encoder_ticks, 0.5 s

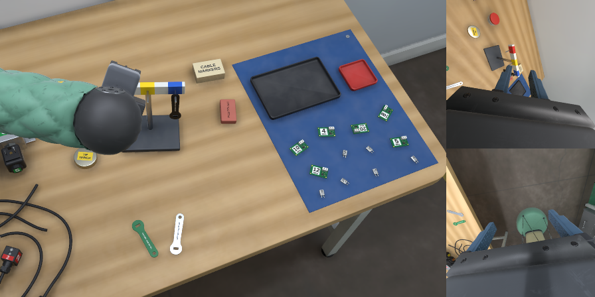R joints 96 26 -83 112 -81 97 -93, 639 52 293, 0 0 -100, 0 -100 0, 110. L joints 141 86 -129 128 54 -108 -13, 590 619 333, 27 65 -71, 59 46 66, 36. Torso joints 631. Camera 447 103 1113, 28 39 -88, 88 -46 8
3145,2342,1104,3325,1124,3149,992,110,3651,3027,579,3507,2667,814,1898,36,631

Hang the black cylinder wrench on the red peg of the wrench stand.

3145,2342,1104,3325,1124,3149,993,110,3562,3011,509,3548,2326,847,1693,36,631
